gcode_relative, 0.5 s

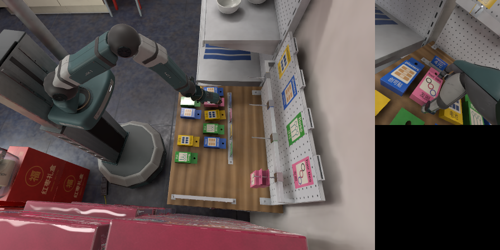R 620 239 39, -1 17 -99, 99 15 2, 52, tips 15 -1 125, 15 90 125, 6 44 68. Base. Camera 679 -317 981, -16 38 -91, 97 22 -7

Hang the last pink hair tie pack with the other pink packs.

G91 G1 X42.1 Y-101.8 Z53.6 A10.6 B-16.3 C-14.7 S37.5
M100 (middle) 0.2 0.0 -1.9
